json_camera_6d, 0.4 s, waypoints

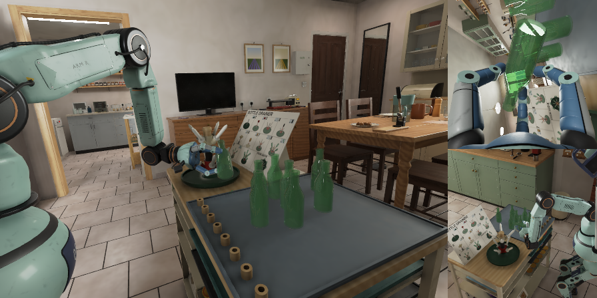R -9 27 715, 96 5 -28, 21 53 82, 48, tips 0 -39 147, 24 15 145, -25 15 145. Base. Camera 344, -6 -97 -23
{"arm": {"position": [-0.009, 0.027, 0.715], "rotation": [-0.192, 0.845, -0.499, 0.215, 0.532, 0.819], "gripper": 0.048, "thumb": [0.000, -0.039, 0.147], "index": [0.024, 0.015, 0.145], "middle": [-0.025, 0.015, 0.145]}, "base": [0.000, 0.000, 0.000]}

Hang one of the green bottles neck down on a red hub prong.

{"arm": {"position": [-0.013, 0.017, 0.722], "rotation": [-0.159, 0.652, -0.741, 0.155, 0.758, 0.634], "gripper": 0.033, "thumb": [0.000, -0.023, 0.142], "index": [0.024, 0.005, 0.143], "middle": [-0.020, 0.001, 0.141]}, "base": [0.000, 0.000, 0.000]}
